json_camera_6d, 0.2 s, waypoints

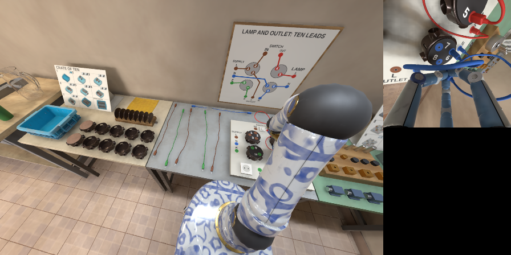R 496 140 649, 60 60 53, 77 -27 -58, 5, tips 0 -7 143, 11 4 146, -12 4 146. Base. Head 12 52. Camera 716, 0 -62 -78
{"arm": {"position": [0.496, 0.140, 0.649], "rotation": [0.207, -0.754, 0.624, 0.772, -0.266, -0.577], "gripper": 0.005, "thumb": [0.000, -0.007, 0.143], "index": [0.011, 0.004, 0.146], "middle": [-0.012, 0.004, 0.146]}, "base": [0.000, 0.000, 0.000], "head": [0.202, 0.900]}

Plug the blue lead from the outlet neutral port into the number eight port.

{"arm": {"position": [0.498, 0.148, 0.658], "rotation": [0.206, -0.754, 0.624, 0.773, -0.265, -0.577], "gripper": 0.008, "thumb": [0.000, 0.006, 0.135], "index": [-0.014, -0.008, 0.128], "middle": [0.013, -0.008, 0.128]}, "base": [0.000, 0.000, 0.000], "head": [0.202, 0.900]}
